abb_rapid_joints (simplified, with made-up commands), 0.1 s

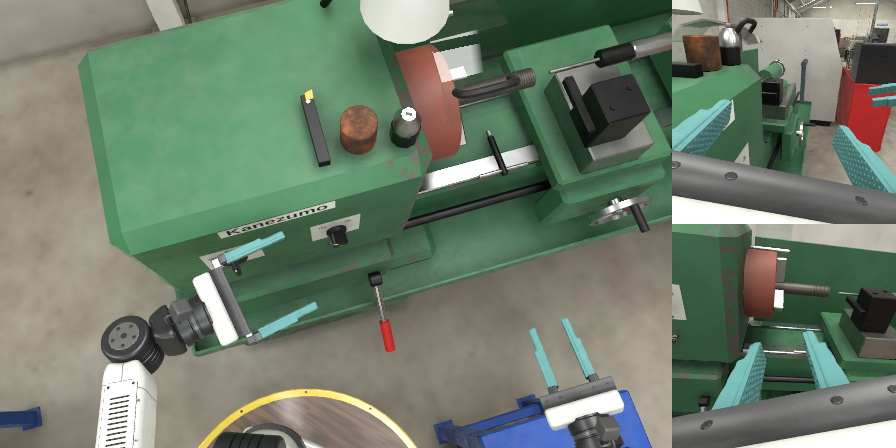R joints 40 -10 8 128 81 66 40, 526 -185 299, 73 64 -24, 68 -66 32, 42. L joints 25 -30 -21 135 74 72 56, 396 224 371, 82 -56 -7, -56 -80 -21, 110. Camera 258 66 1275, 26 15 -96, 48 -88 0
T_ROB_R: MoveAbsJ [40.3,-9.7,7.6,127.6,81.0,65.8,40.4], v10, fine, tool0;
T_ROB_R: g_MoveTo 42.5;
T_ROB_L: MoveAbsJ [25.2,-30.4,-21.3,135.4,74.4,72.2,55.9], v10, fine, tool0;
T_ROB_L: g_MoveTo 110.0;

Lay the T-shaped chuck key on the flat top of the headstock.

T_ROB_R: MoveAbsJ [37.1,-4.0,12.1,124.6,81.8,56.2,42.5], v400, fine, tool0;
T_ROB_L: MoveAbsJ [25.2,-30.4,-21.3,135.4,74.4,72.3,55.9], v10, fine, tool0;
